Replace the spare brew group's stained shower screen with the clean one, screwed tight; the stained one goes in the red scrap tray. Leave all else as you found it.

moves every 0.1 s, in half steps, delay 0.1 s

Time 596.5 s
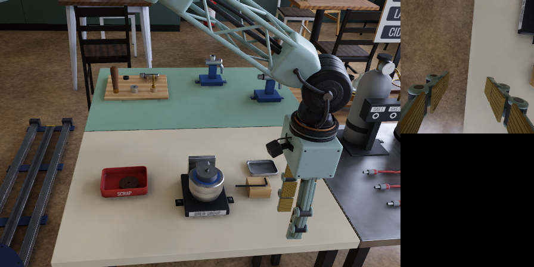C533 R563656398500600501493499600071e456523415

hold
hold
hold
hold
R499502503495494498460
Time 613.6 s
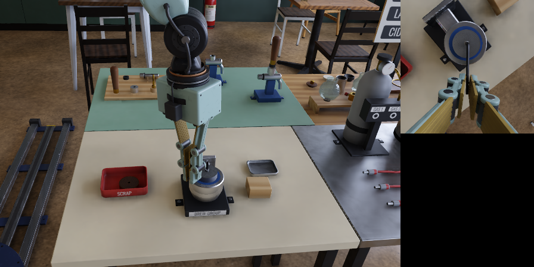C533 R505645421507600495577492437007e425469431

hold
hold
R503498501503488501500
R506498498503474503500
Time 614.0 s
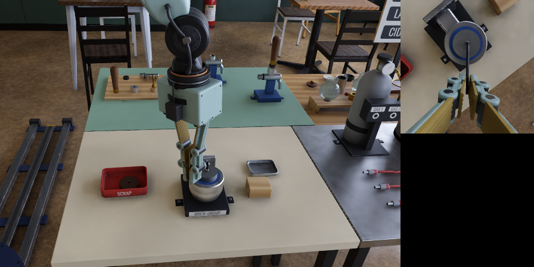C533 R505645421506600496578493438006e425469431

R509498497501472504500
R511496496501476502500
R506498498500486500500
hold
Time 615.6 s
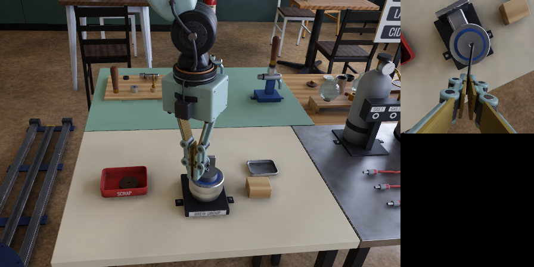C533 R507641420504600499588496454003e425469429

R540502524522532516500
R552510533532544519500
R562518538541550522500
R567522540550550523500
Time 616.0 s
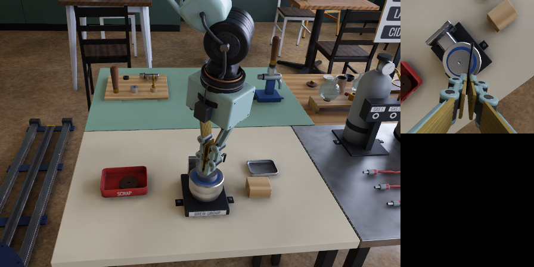C533 R517642426492598516571516432003e433479425

R567522540557548523500
R564522539560544521500
R556524534560538520500
R545528527557534518500
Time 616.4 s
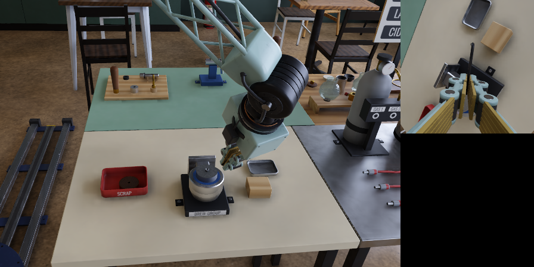C533 R531646435485584552540553425003e447504412

R538532523557530518500
R529536517555526517500
R522542514552522516500
R517544511549520515500
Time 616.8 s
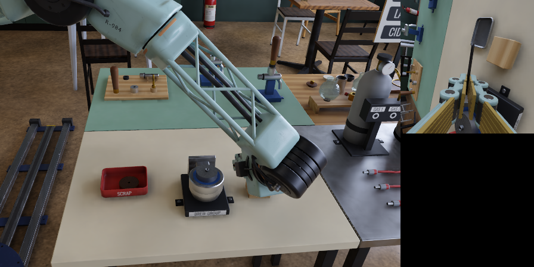C533 R538653440487558581516581444003e455533399

R515548507547516513500
R511554507544514512500
R506552506539512508500
R503546503527508505500
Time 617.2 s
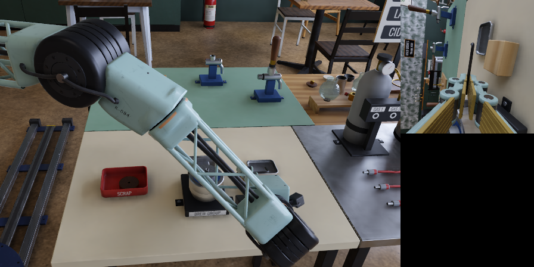C533 R541663442490530595503595470003e459564391

R502536499515506501500
R500526500506504500500
R500514500
hold
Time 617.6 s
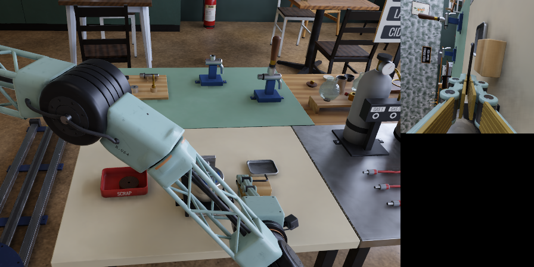C533 R541670442493520598501598480003e459581389

hold
hold
R500506500
R501514502
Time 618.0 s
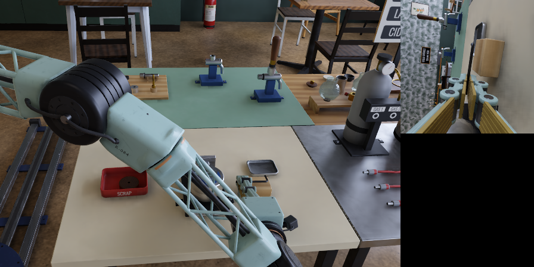C533 R541670442493520598501598480003e459581389

R501516502
R500512500
R499508498
R500506500498500501512
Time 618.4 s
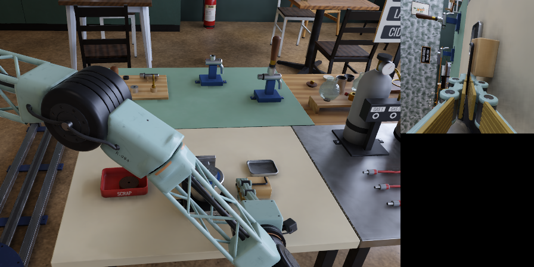C533 R541673442493520598501598480003e458584389

hold
hold
R500502500
hold
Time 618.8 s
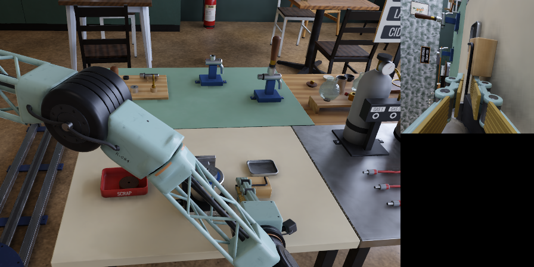C533 R541674442493521598501598480018e458584389

hold
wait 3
R500498494
R500496487
R502492476
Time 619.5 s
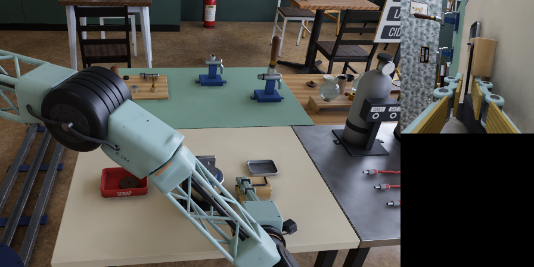C533 R541674441493521598501598479018e458584389

R503486467
R502470463
R502454463502500499540
R503436465502500499540
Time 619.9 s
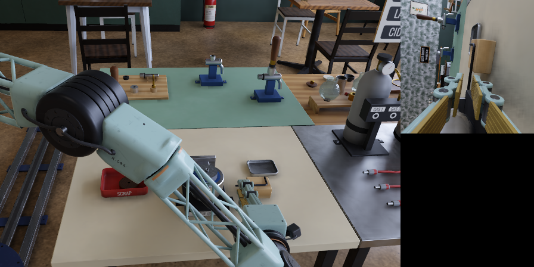C533 R542670435493521598501598479018e457584385

R502428470500500500540
R500426477500498500536
R502436480
R501454485
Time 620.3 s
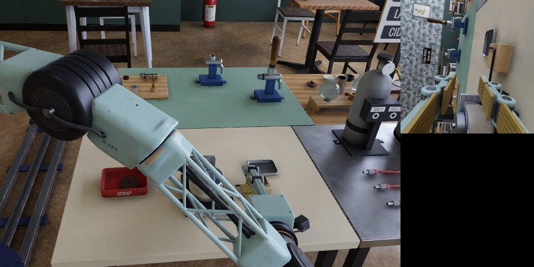C533 R542655428493521598501598479052e456573381

R501472491
R501488497
R500496500
hold
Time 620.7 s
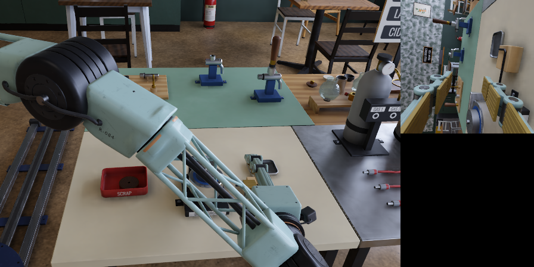C533 R543648426493521597501598479060e455568380

hold
hold
hold
hold
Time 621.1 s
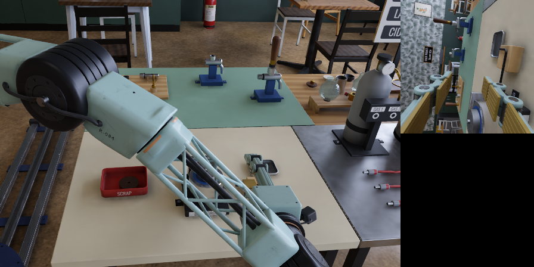C533 R543648426493521598501598479060e455569380

hold
hold
hold
hold
